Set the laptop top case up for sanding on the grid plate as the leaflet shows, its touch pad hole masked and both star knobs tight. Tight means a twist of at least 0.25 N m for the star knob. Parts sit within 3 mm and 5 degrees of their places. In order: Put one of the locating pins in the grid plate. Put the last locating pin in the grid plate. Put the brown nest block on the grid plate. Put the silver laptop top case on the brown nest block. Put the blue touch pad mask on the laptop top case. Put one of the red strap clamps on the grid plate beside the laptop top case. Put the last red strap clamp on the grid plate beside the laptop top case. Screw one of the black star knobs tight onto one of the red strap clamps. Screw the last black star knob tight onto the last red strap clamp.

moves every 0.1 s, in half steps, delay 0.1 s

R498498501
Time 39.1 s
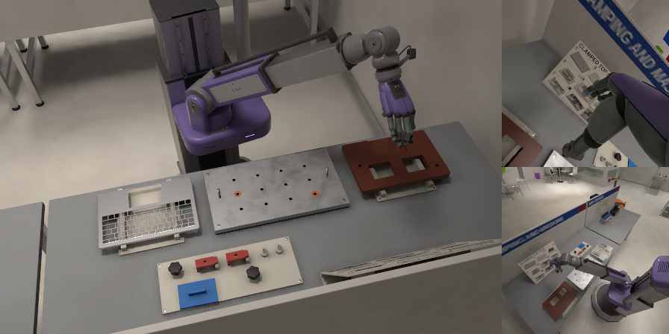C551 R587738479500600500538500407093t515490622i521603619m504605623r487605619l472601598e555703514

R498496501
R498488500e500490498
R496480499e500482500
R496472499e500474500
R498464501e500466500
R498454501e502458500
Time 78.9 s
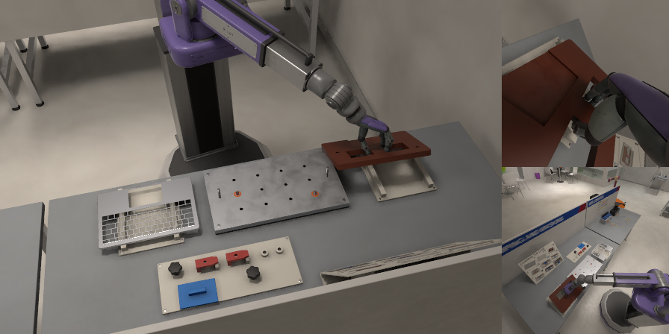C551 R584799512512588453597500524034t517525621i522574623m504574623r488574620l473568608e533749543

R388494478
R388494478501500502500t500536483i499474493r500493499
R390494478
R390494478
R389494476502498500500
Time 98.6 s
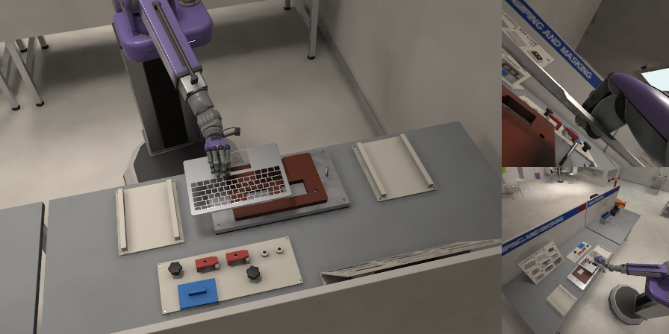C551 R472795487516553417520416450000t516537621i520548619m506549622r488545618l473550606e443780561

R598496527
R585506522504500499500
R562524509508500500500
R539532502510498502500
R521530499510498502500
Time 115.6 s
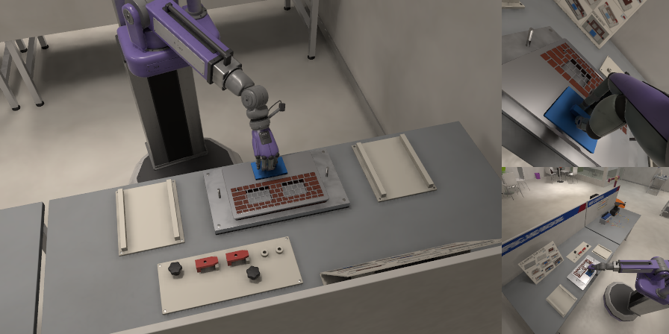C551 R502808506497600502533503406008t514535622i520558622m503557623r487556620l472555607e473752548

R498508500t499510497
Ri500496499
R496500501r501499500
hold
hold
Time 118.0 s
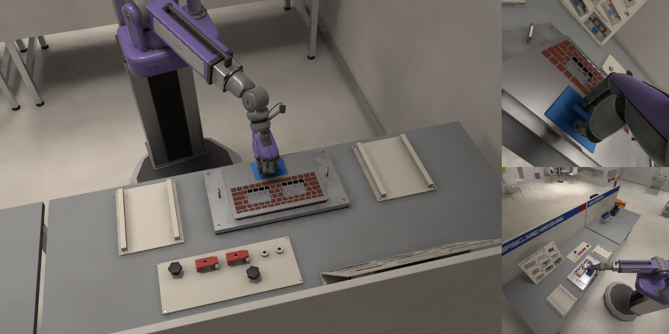C551 R502809506496600503533504406025t515528622i521567623m503567623r488568620l473569608e474753547

R498478500m501500499
R495460495
R487456472499504498500
R475462446497508495500
R471474435497510495500
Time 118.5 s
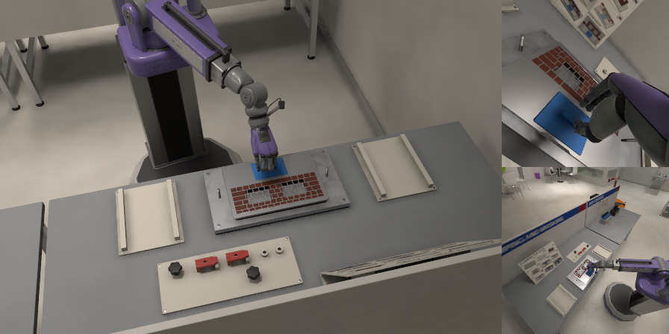C551 R501802502497600502531503405025t515528622i521567623m504567622r488568620l473569608e473747545

R474486440497510495500
R479494453497508497500
R484496467496506499500
R490496483498504500500
hold
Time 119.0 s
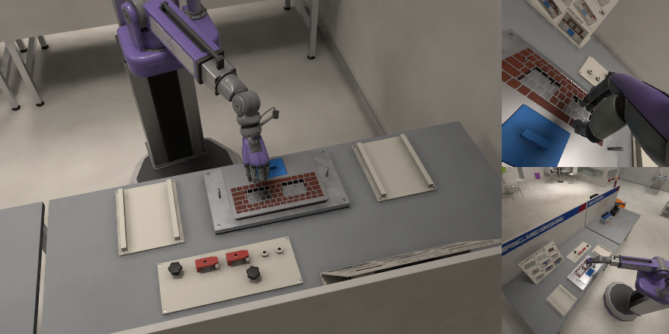C551 R496799489500600500524500403025t515528622i521567623m504567622r488568620l473569608e469745535

R498498500
hold
Ri500501500
Rt500497500i500505500m500497499r500499499
Rt500487502i499517501m500488494r500493497l500496500
Rt500473501i497528498m501478482r501479486l504482495
Rt500469500i495530496m501475474r503469472l508469481
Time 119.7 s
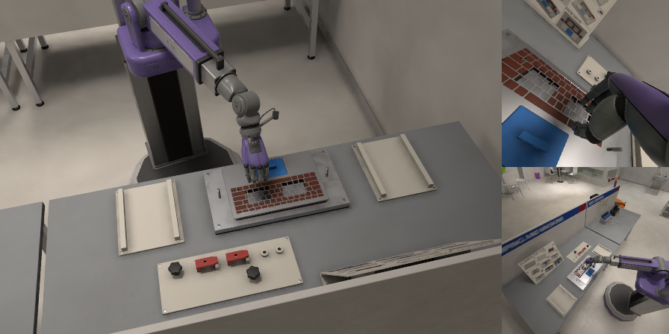C551 R495799489500600500524500403033t515521624i520577624m504560619r488564618l473567608e469745534

Rt501475498i496521495m502483475r503474467l508471472
Rt500485498m501491484r503484472l505481469
Rm500495492l503493483
Rm500497494l502497492
R496498499t500500499i500499500r500499497l502499495
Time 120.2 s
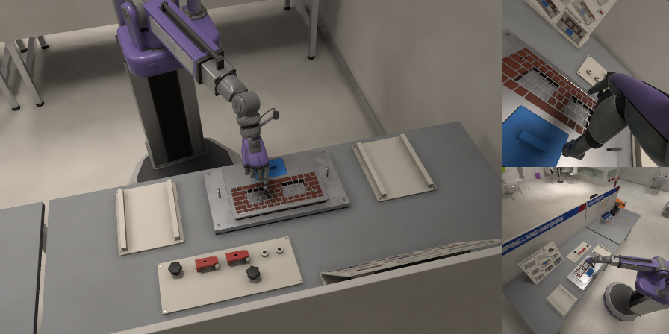C551 R495799489500600500524500403065t515491622i516603619m506537591r492532580l481533576e469745534

R487498484t500505500i499496502
R476498465t500508500i499493502
R463498441t500510500i499491502
R454498422t500511500i500491502
R446498412t500511500i500491502
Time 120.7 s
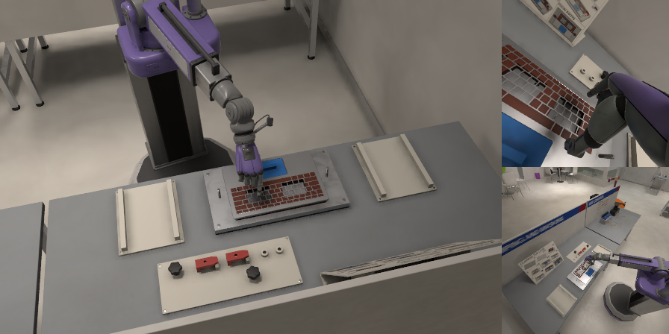C551 R490799480500600501524501403051t515499622i515595621m506536587r492532578l481532571e466745528

R443498409t500511500
R443498409t500509500i500493501
R443498409t500507500i500492501
R443498409t500506500i500490501
R445498410i500493500
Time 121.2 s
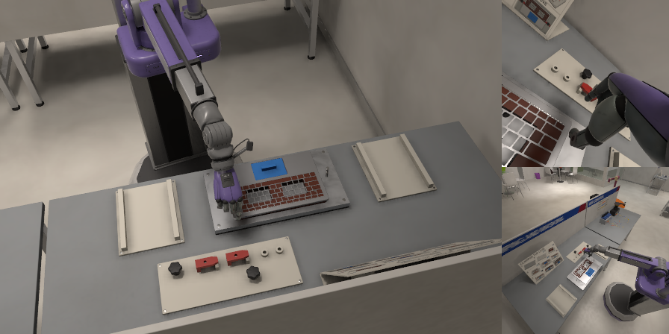C551 R476799455500600501524501403032t515513622i515583623m506536587r492532578l481532571e456746505

R443496409t500504500
R444496411t500505500i500495500
R446498412t500498500i500502500m500500499l501500499
R447500416t501510497i501489499m501499497r500499497l501499497
R456508431t500497500i500498500m501500500r500499500l501500500
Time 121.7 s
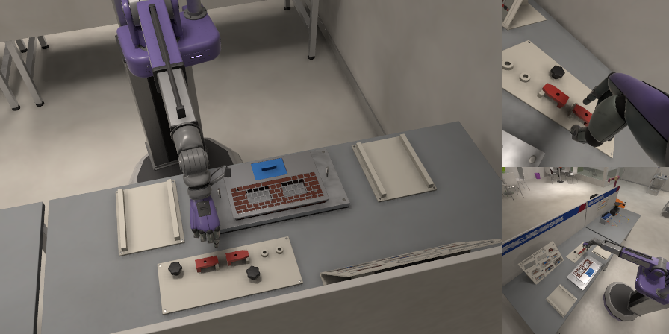C551 R461799431500600501524501403024t515518622i515577623m506536587r492532578l482532571e444746482

R466518448t500501500m500500501
R479524470t499499501r500500501
R492526490t500502500
R496518499
hold
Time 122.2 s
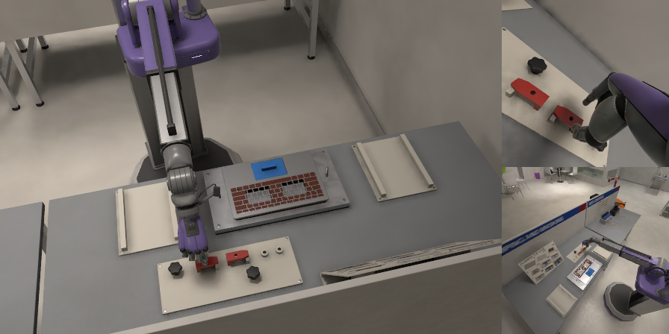C551 R455805421500600501524501403020t515520622i515574623m506536587r492531578l482532571e439750471

hold
R500496502
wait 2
R500510502
R499524504
R497532503
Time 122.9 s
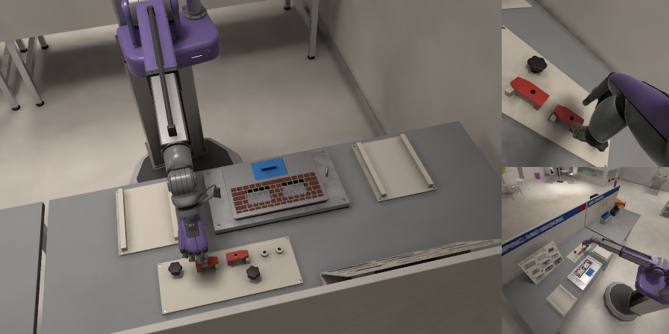C551 R455806421500600500524500403019t515521622i515574623m506536587r492531578l482532571e439752471

R497534503
R498528501498498500500
R500522502
R499512504500500500500
hold
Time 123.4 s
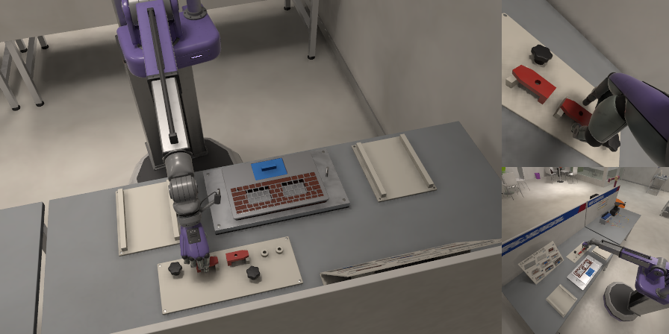C551 R455814421500600500525500403019t515521622i515574623m506536587r492531578l482532571e438759471

hold
hold
Rt500503500i500491499
Rt500506500i500490499
Rt500504500
Rt500504500i500497500
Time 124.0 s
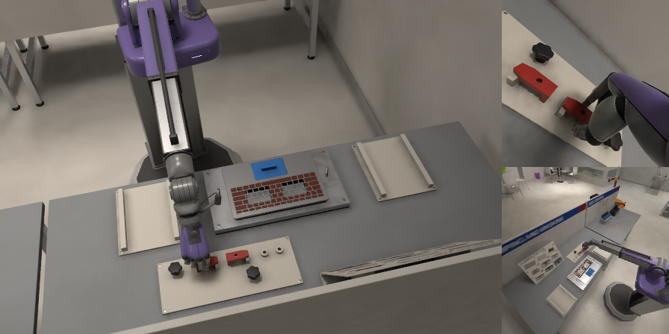C551 R455815421500600500524500403012t515524622i515566623m506536587r492531578l482532571e439760471

Rt500504500
hold
Rt501506498i501495499m500500499
Rt502519493i503480495m500499497r500499497l501500497
R498488500t503529487i505469489m500498496r500499496l502499496
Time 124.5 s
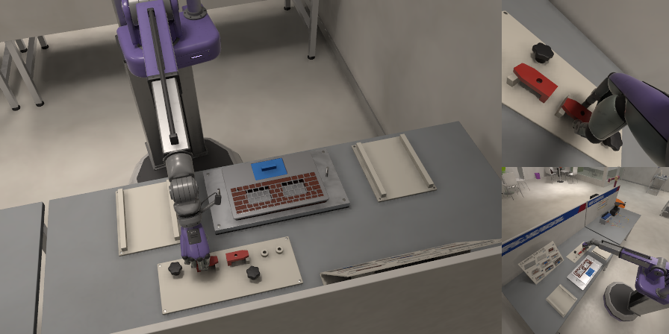C551 R455815421500600500524500403008t515528622i515565623m506536587r492531578l482532571e439760471

R498468501i505469489m500498496r500499496
R500450516t503529487i505469488m501498496r500499496l502499496
R502442542t504527488m501498496r500499496l501499496
R506450567t504524491i503474491m501499496r500499496l501499496
R508472591t503520493i502478493m500499496r500499496l501499496
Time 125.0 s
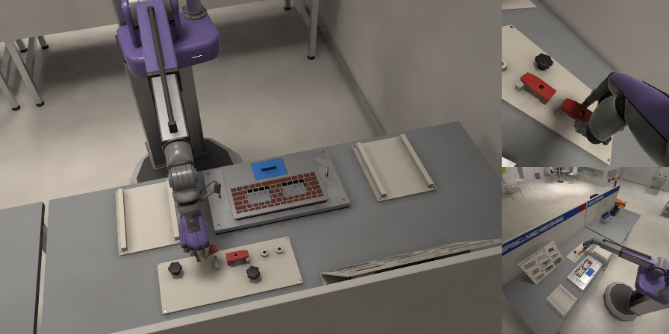C551 R455805427500600500524500403004t514529621i517564623m507533581r492529573l483531564e439752475

R511488602t503517494i502482495m500499496r500499496l501500496
R511494604t502514495i502486496m500499496r500499496
R510494606t502512496i502488497m500499496r500499496
R508494607t502511497i502489498m500499496r500499496l500500498
R508494605t502517495i503481495m500500497r500500497l500501499
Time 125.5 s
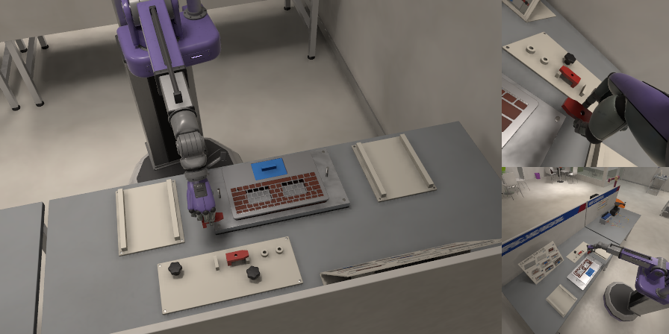C551 R458802453500600499524499403005t516529621i515564622m507532575r492528568l484530559e440748501

R510494599t503525490i505472491l500501499
R508496589t502523491i503476492m500501498r500501498
R506496574t502521493i504479494m500501498r500501498
R504500557t501516495i503484496m500501498r500500497
R503506538t501514496i502486497r499500497
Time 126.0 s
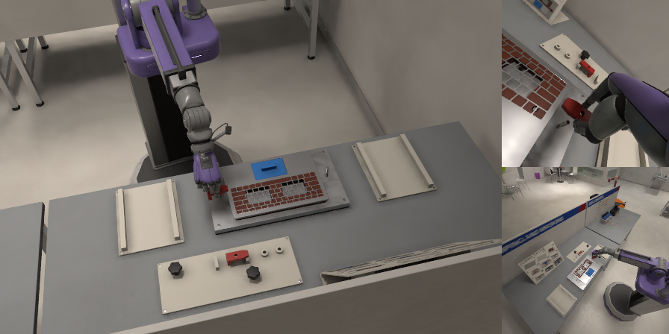C551 R461801477500600499524499403005t516528622i516563622m507532571r492529565l483531557e440747524

R501506521t501512497i501488497
R500502508t501510498i501490498
Rt501508498i501493499m500500501r500501499
Rt501507498i501495499m500500503r500501500l501500503
Rt500506498i500496499m500500504r500501502l501500504
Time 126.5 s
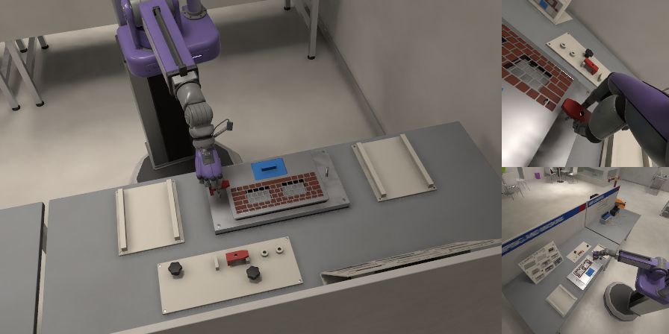C551 R461802481500600500524500403006t515527622i516564622m507533570r492529564l483531557e441748529

R498500500t500505499i500497500m500501506r500501504l500500506
R501504496500504502500m500501506r499501504l500500506
R501508494t501507498i501495499
R500510498t501508498i501494499m500500501l501500502
R500510500498502500500t501509498i501493499m500500499r500500498l501500500
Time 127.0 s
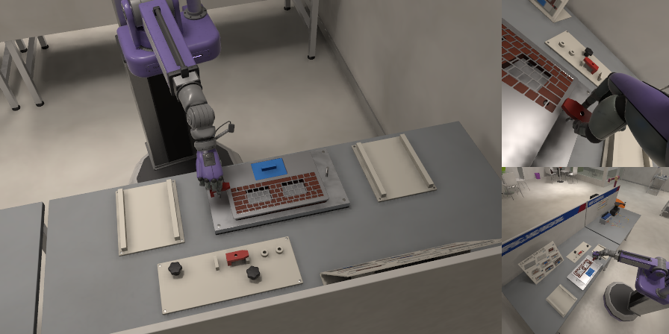C551 R462804480499600500523500403007t515527622i516565623m507534578r492530571l483531563e442748529

R500510500t501512497i501488498m500499498r500499496l501500499
R498510500500500500500t502518494i503482495m500499497l501500498
R498508500t501517495i502485497m500499496r500499496l501500497
R498508500t501513496i501489498m500499496r500500496l501500497
R500510500t501510497i501493498m500500496r500500496
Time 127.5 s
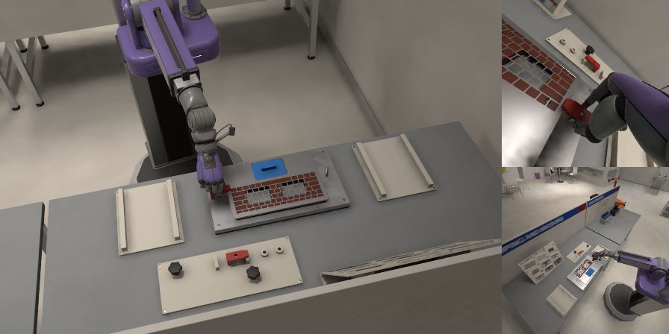C551 R462807480499600499522500402006t515528622i516563622m507533574r492529568l483531560e442751529

R498512501t501508498i501495499m500500498
R498510501t501507498i500497499m500501501r500500499l501500502
R498510500t501506499i500498500m500501504r500501502l501500504
R500510500t501505499m499501506r499501504l500501506
Rt500506498i500496499m499501506r499501504
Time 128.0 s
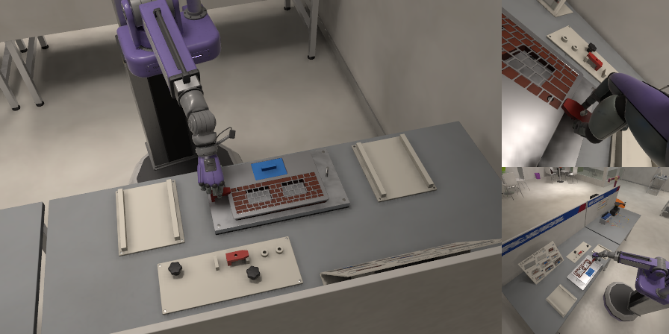C551 R462810480499600499522500402007t516527622i515564622m507533574r492529567l483531560e442754529

Rt500507498
R498500500t501508498i501494499m500500501r500500499
Rt502514496i502488497m500499498r500499497l501500500
Rt502519494i503483496
Rt501509498i501493499m500500499r500500499
Rt500499500i500501500m500501502r500501501l500500501
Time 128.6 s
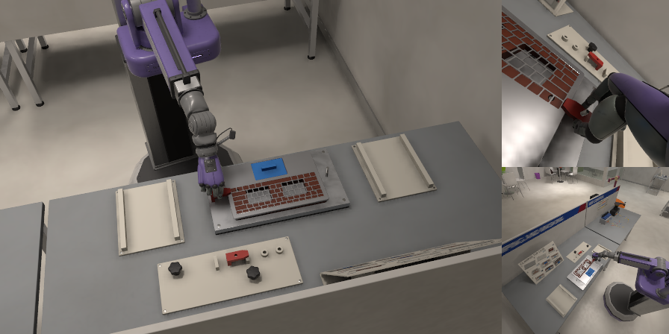C551 R462811480499600499522500402006t516527622i516563622m506533577r492530570l483531562e442754528

Ri500502500m500501502
Rt500499500i500502500
Rt500499500i500502500
Rt500498500i500502500
Rt500493500i499506500m500500501r500500501l500500501
Rt500491500i499511500m500501504r500500503l500501502
Rt499489500i499514500m500501503r500501503l500501504
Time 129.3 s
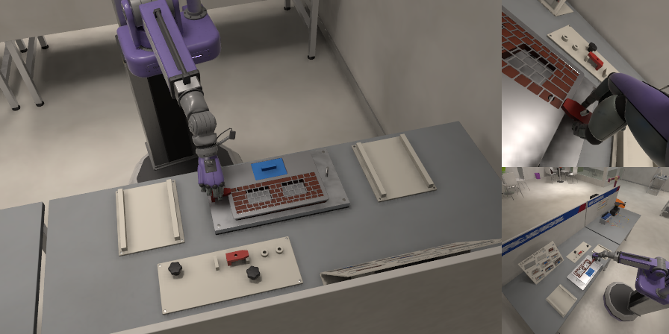C551 R462811480499600499522500402013t515523622i516568623m506534579r492531572l482531563e442754528

Rt500489500i500515500m500501503r500501503
Rt500489500i500514499m500501503r500501504l500501505
Rt500489500i500512499m500501503r500500502l500501502
Rt500491500i500509499m500501503r500500502l500501502
Rm500501502l500500502
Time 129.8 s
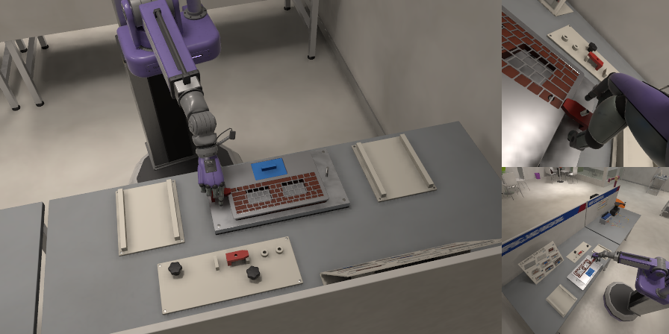C551 R462811480499600499522500402040t515507622i515588622m506536584r492532577l482532568e442754528

Rm500500502
Rm500500501l500500501
Rl500500501
hold
R498496501
R498494501
R498480501
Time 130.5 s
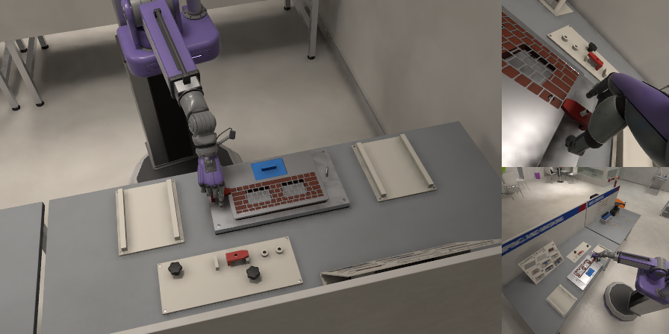C551 R462810480499600499522500402049t515501622i515593621m506536587r492531578l482532570e442754529

R500460500
R504450483500514498500
R510452461501534494500
R515466440500550492500
R519484426499560489500
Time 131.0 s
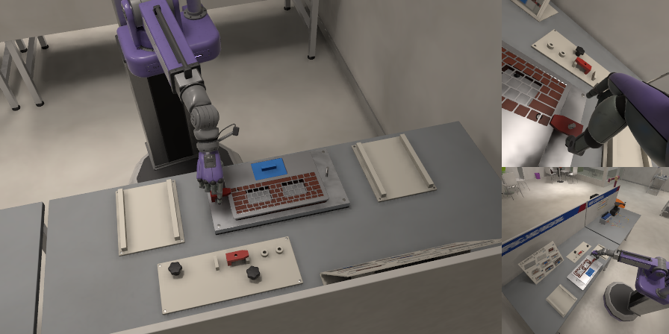C551 R463800474502600500506500400049t515501622i515593621m506536587r492531578l482532570e445747526

R522496423499566489500
R522498421497568489500
R522498423494568490500
R524498423492568490500
R524498423492566492500
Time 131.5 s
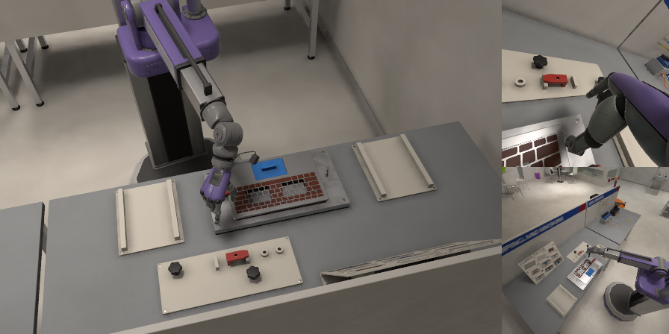C551 R470799454511599494448500415049t515501622i515593621m506536587r492531578l482532570e462746506

R524498423492566492500
R523498427491566494500
R522498429491562496500
R520506437491554496500
R515516448490544498500
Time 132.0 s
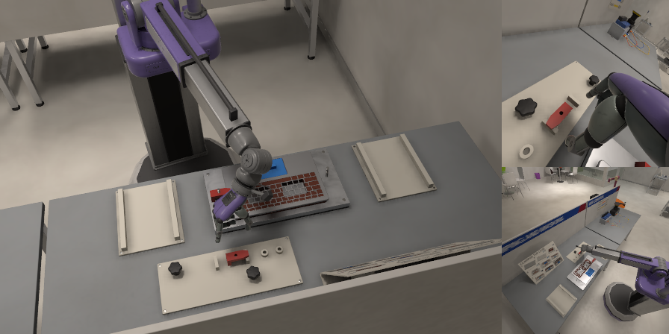C551 R476799433509598480409500459049t515501622i515593621m506536587r492531578l482532570e481748482

R508524469494530499500
R503528486498514500500
R499520498
hold
hold
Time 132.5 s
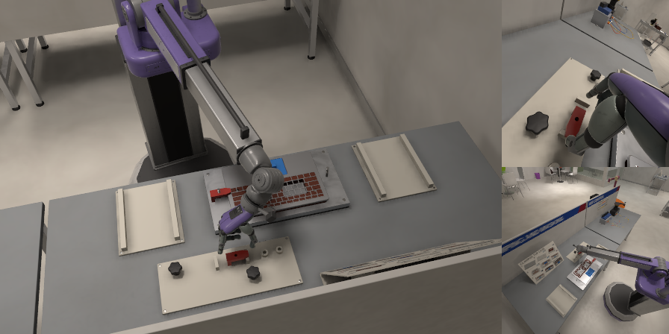C551 R478805427506597475403500476049t515501622i515593621m506536587r492531578l482532570e488754471

hold
hold
R498512501
R498526501499502498500
R500532502
R500532502
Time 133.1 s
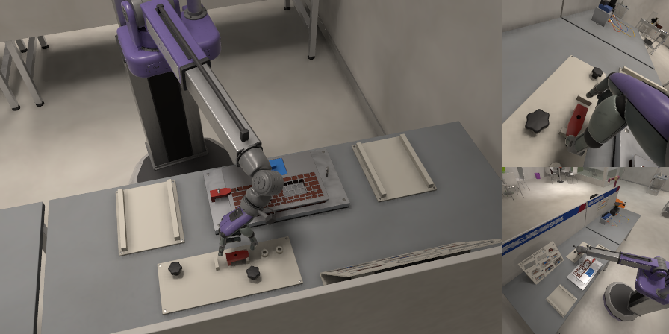C551 R478809427506597475403500477049t515501622i515593621m506536587r492531578l482532570e488756471

R500528502
R498522501
R497512503
hold
R498498501
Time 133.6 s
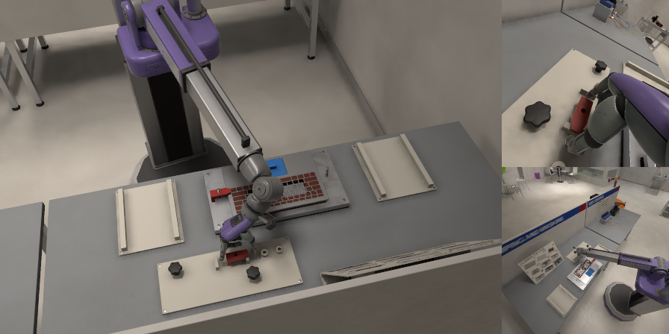C551 R478815427506596475403500477049t515501622i515593621m506536587r492531578l482532570e488763471

hold
Rt500501499i500498500
Rt500505500i500495501
Rt500508500i500492501
Rt500510500i500493501
Rt500503500i500499500
Rt501518498i501483501m500499497r500499497l501500498
Rt502531494i503468498m500498496r500499496l502499496
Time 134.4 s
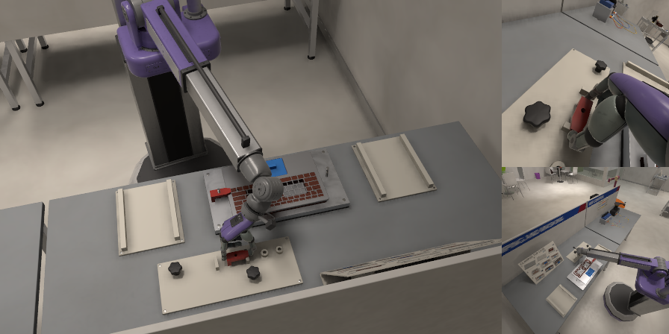C551 R478815427506597475403500477038t515509622i515587622m506536587r492531578l482532570e488763471

Rt502536491i503461495m500498496
R498494501t503538490i504460494m500498496r500499496l502499496
R498476501i503460494m500498496r500499496l501499496
R501454504500496500500t503537490i503463494m500499496r500499496
R512442519500480500500t503534491i501465495m500499496r500499496l501499496
